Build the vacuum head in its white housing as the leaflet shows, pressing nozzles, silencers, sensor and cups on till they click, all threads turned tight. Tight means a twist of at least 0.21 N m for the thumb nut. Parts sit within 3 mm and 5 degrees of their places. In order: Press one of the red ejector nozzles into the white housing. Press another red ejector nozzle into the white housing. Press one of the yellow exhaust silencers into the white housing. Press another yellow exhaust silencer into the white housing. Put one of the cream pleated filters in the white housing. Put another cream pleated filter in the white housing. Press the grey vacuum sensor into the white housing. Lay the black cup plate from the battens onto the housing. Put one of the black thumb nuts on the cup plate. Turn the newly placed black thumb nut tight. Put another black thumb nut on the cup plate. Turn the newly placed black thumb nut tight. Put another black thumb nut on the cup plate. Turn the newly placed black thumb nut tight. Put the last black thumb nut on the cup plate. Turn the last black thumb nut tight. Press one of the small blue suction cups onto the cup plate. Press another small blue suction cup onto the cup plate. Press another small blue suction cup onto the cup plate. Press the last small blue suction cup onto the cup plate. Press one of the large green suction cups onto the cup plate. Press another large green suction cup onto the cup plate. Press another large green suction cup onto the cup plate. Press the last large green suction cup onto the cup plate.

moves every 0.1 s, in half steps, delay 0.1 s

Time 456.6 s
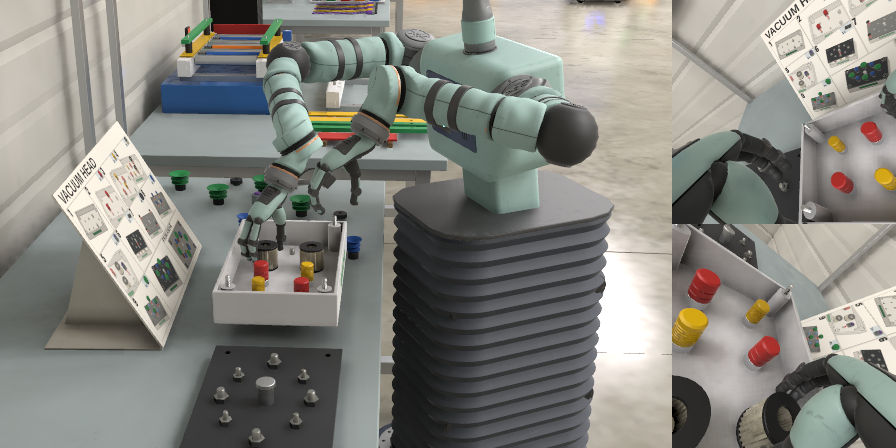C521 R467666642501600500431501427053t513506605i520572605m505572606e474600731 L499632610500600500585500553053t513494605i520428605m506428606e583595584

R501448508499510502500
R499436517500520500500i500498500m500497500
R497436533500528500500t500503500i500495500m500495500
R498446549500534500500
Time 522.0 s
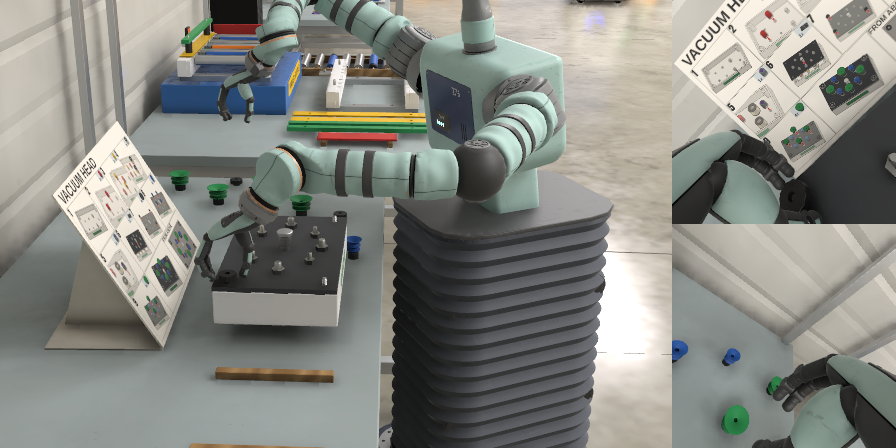C521 R445632743500600500412500547037t513515604i520564605m505564605e483571803 L455657596499600500600501505038t516486605i519435606m505436605e552612591

R501504508t500496500i500504500m500504500 L503486500t497500500
R500514520500502500500 L504476501
R498528539500510500500 L505468504
R496540555500520500500 L508466503500496500500
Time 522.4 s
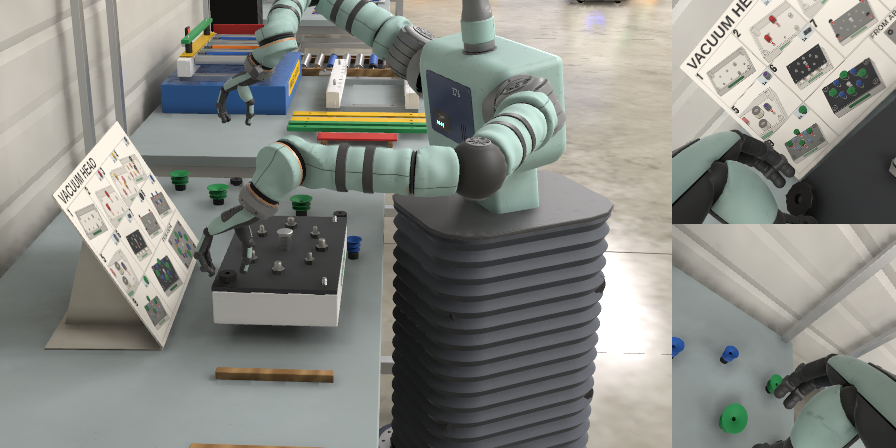C521 R444636747500600500413500550044t512511604i520568605m505568605e484573806 L456653596499600500600501505038t513486605i520435606m505436605e553610590

R494546564500528500500 L518466506500488500500
R493548565500534500500 L530468510500482500500
R493550565502536501500 L543472513500474500500
R493550565502536501500 L549474515501468498500
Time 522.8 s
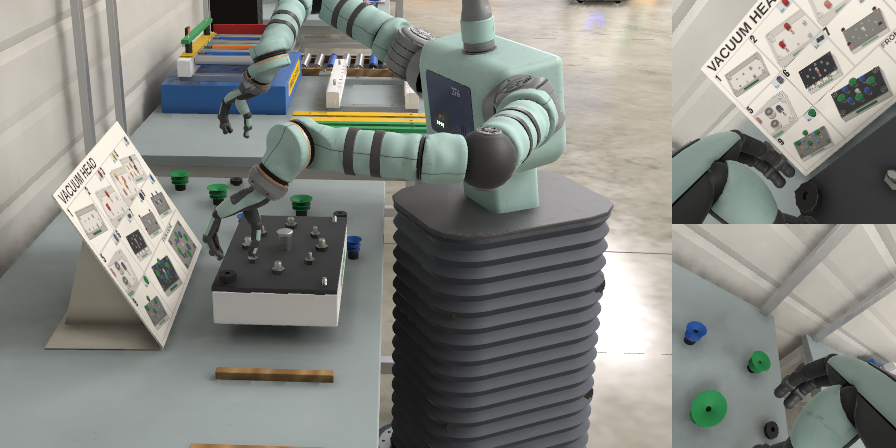C521 R442647761500600500428500569044t512511604i520568605m505568605e485578811 L462647597499600500598501518038t513486605i520435606m505436605e558605588

R493550565500536500500 L553476516501466498500
R493550565500536500500 L553478516500466500500
R494550566502536501500 L553478516500464500500
R493548565502536501500 L552478517501464498500
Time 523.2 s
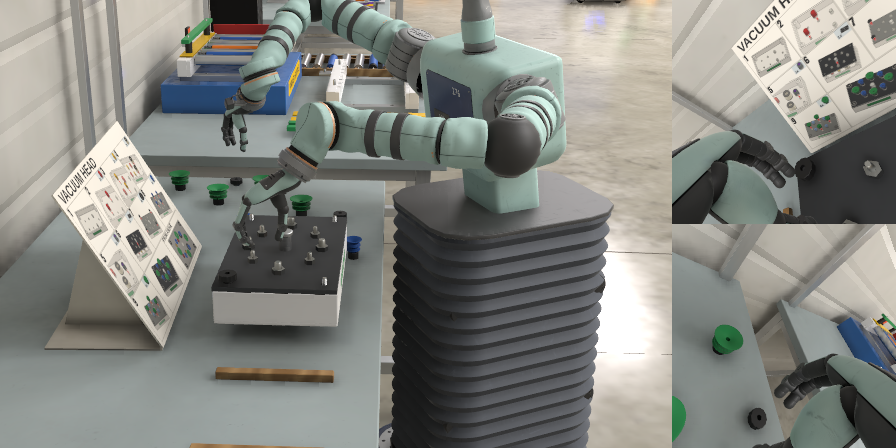C521 R440659776500600500450500586044t512511604i520568605m505568605e485583814 L473642601499600500590501544038t513486605i520435606m505436605e565599586

R492544560500532500500 L552478517501464498500
R494538551500528500500 L553478516500466497500
R498524536502520501500 L553478516500466497500
R500512523500512503500 L553478516501464498500
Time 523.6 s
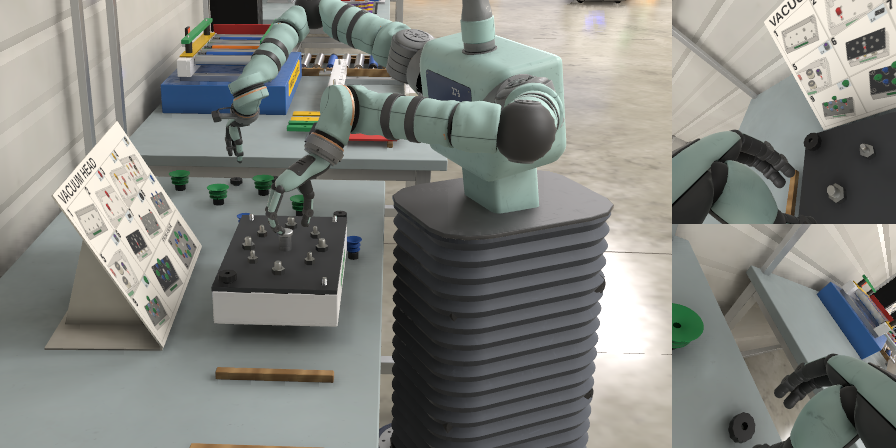C521 R438668787501600500469500595044t512511604i520568605m505568605e485587815 L484638605499600500575501566038t513486605i520435606m505436605e570593586

R501504511 L553478516501464498500
L553478516501466498500
L549480515500468497500
L541482512500472497500
